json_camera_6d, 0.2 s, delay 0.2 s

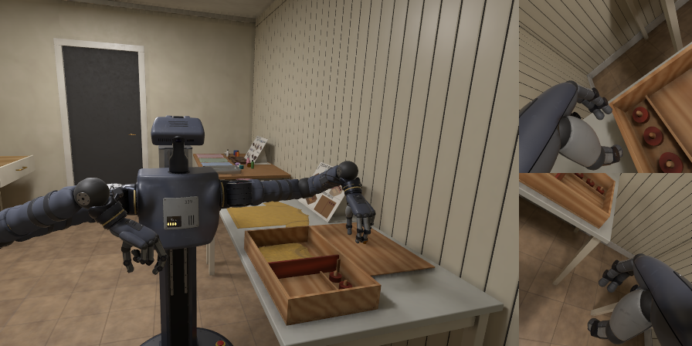R -291 237 772, -4 98 20, 100 2 8, 47, tips 15 15 125, 24 77 125, 6 78 125, -10 41 66, -22 39 59. L 318 206 1025, -3 98 21, -27 -21 94, 45, tips 15 -17 125, 23 -77 126, 7 -77 125, -10 -40 66, -21 -39 60. Base. Camera 605, 4 -98 -21
{"right": {"position": [-0.291, 0.237, 0.772], "rotation": [-0.069, -0.206, 0.976, 0.997, 0.024, 0.076], "gripper": 0.047, "thumb": [0.015, 0.015, 0.125], "index": [0.024, 0.077, 0.125], "middle": [0.006, 0.078, 0.125], "ring": [-0.010, 0.041, 0.066], "little": [-0.022, 0.039, 0.059]}, "left": {"position": [0.318, 0.206, 1.025], "rotation": [-0.963, 0.024, -0.269, -0.268, -0.215, 0.939], "gripper": 0.045, "thumb": [0.015, -0.017, 0.125], "index": [0.023, -0.077, 0.126], "middle": [0.007, -0.077, 0.125], "ring": [-0.010, -0.040, 0.066], "little": [-0.021, -0.039, 0.060]}, "base": [0.000, 0.000, 0.000]}

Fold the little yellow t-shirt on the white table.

{"right": {"position": [-0.289, 0.236, 0.773], "rotation": [-0.069, -0.206, 0.976, 0.997, 0.025, 0.076], "gripper": 0.047, "thumb": [0.015, 0.016, 0.125], "index": [0.024, 0.077, 0.125], "middle": [0.006, 0.077, 0.125], "ring": [-0.010, 0.040, 0.065], "little": [-0.021, 0.039, 0.060]}, "left": {"position": [0.318, 0.206, 1.027], "rotation": [-0.963, 0.023, -0.270, -0.268, -0.214, 0.939], "gripper": 0.046, "thumb": [0.015, -0.016, 0.125], "index": [0.023, -0.077, 0.126], "middle": [0.007, -0.077, 0.125], "ring": [-0.010, -0.040, 0.066], "little": [-0.021, -0.039, 0.060]}, "base": [-0.015, 0.000, -0.002]}
